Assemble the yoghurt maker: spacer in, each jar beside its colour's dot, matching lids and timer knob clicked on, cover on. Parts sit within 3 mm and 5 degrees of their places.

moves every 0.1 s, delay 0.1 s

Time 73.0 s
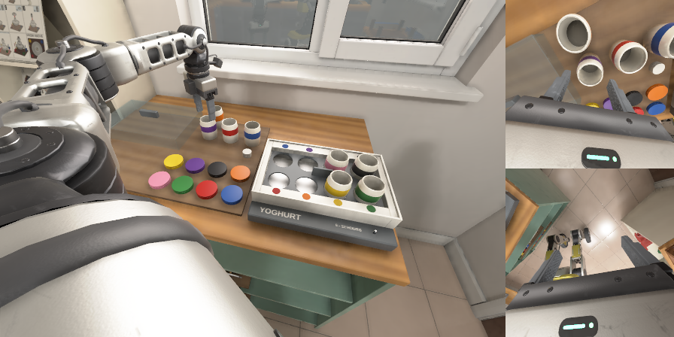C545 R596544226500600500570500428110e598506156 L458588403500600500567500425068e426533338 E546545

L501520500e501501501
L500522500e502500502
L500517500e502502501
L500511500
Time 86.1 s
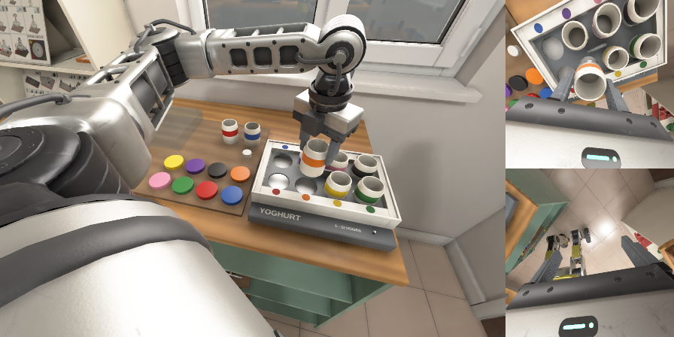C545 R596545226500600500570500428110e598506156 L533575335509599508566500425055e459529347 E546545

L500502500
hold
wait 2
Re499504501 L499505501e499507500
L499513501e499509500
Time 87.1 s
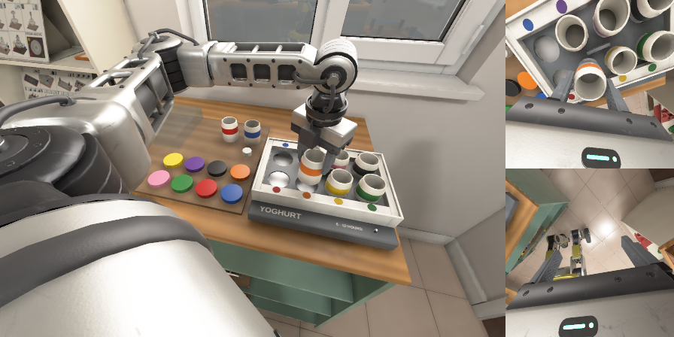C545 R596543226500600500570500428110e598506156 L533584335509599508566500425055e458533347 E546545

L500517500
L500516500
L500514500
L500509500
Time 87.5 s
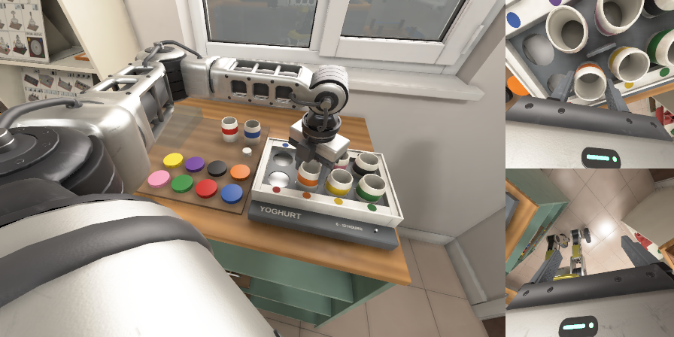C545 R596543226500600500570500428110e598506156 L533591335509599508566500425055e458536347 E546545

L500504500
L500501500
hold
hold
L500500500500500500510
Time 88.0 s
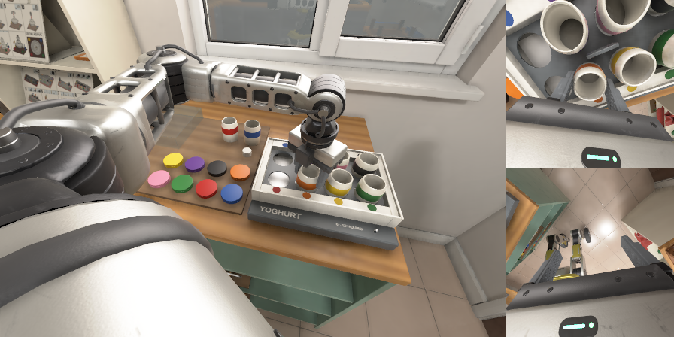C545 R596543226500600500570500428110e598506156 L533593335509599508566500425055e458537347 E546545

L500500500500500500509
hold
hold
L500497500
L500491500
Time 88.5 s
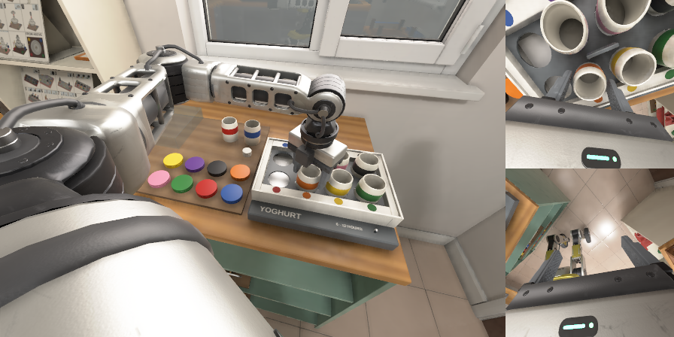C545 R596543226500600500570500428110e598506156 L533593335509599508566500425064e458537347 E546545

L499479501
L498467502
L495464509
L489469519499500501500
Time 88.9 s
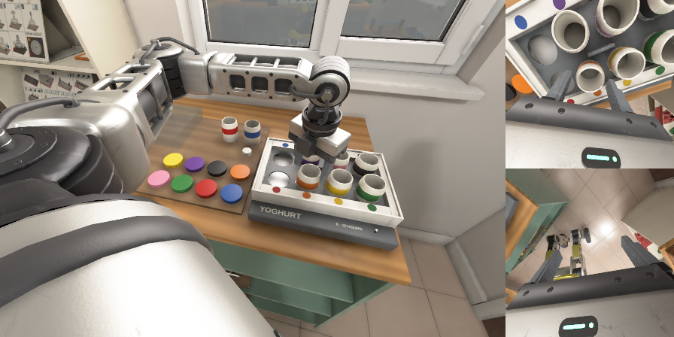C545 R596543226500600500570500428110e598506156 L532582336509599508566500425064e457532347 E546545

L482480529499500502504
L477493538498500502500
L474501543498500502500
L473504544498500502500
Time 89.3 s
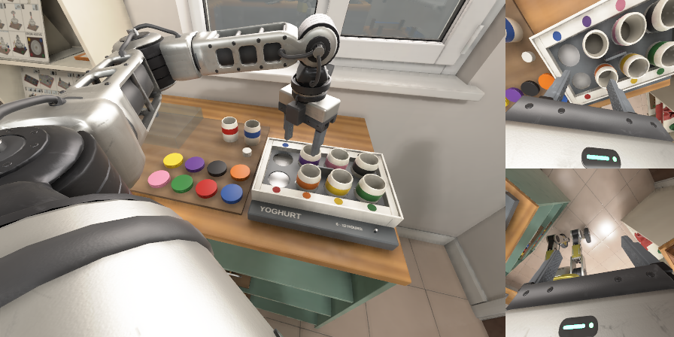C545 R596543226500600500570500428110e598506156 L525575348507600506566500425068e450530346 E546545

L473505544499500502500e484499498
L473505544499500502500e487498498
L473505544499500502500e491500498
L473505543499500502500e495501499
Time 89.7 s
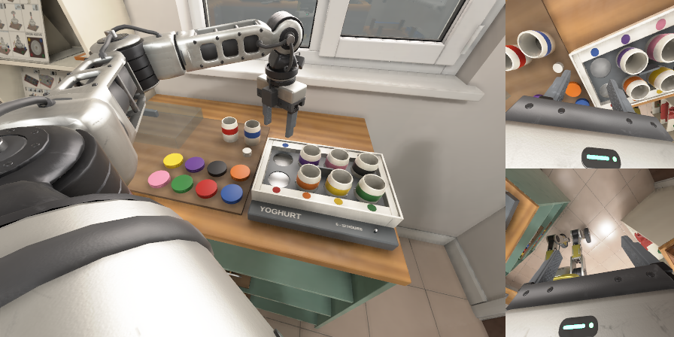C545 R596543226500600500570500428110e598506156 L513577367504600503566500425068e442530345 E546545

L474505542499500502500
L475504541498500502500
L480509534499500502500
L487516523
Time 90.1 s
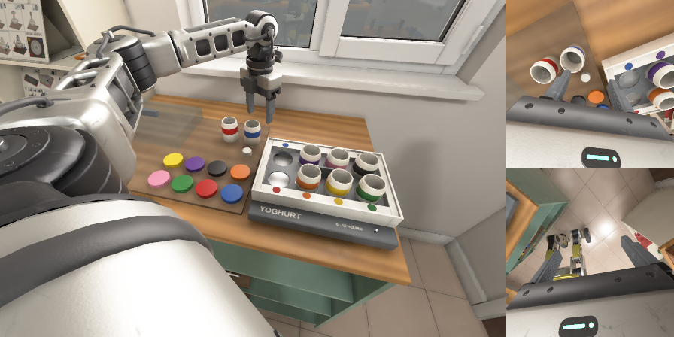C545 R596543226500600500570500428110e598506156 L501579388501600500566499425068e443531345 E546545

L493519513500500501500
L497516506
L500510501
hold
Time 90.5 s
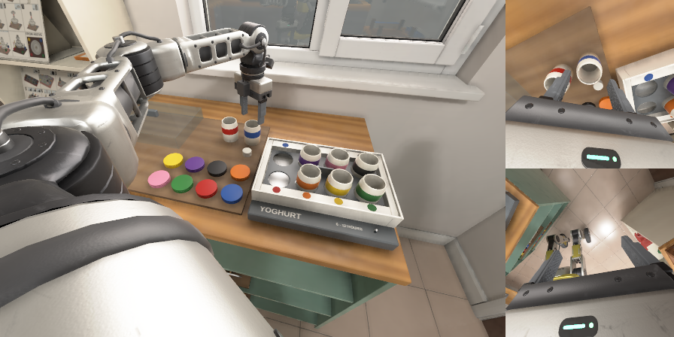C545 R596543226500600500570500428110e598506156 L498587393500600499566500425068e444533345 E546545

hold
L500500500
hold
hold
L499506500
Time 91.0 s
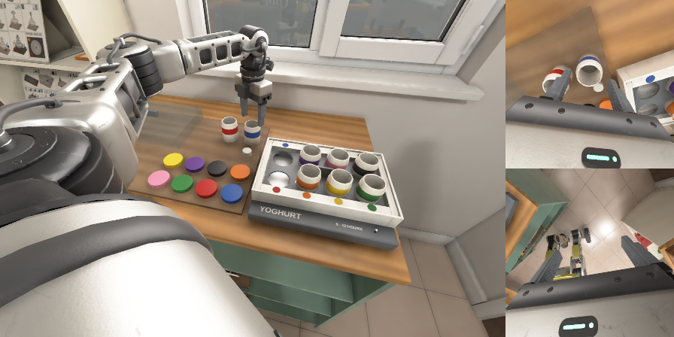C545 R596543226500600500570500428110e598506156 L498587393500600500566500425068e444533345 E546545

L499513500
L499520500
L500523500
L500518500
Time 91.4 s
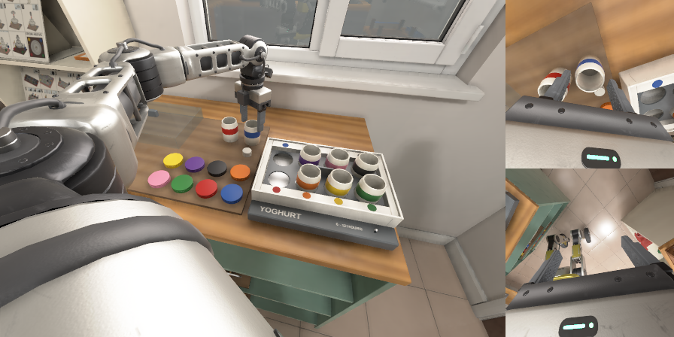C545 R596543226500600500570500428110e598506156 L497595393500600500566500425068e444536345 E546545

L500511500
L500505500
hold
hold
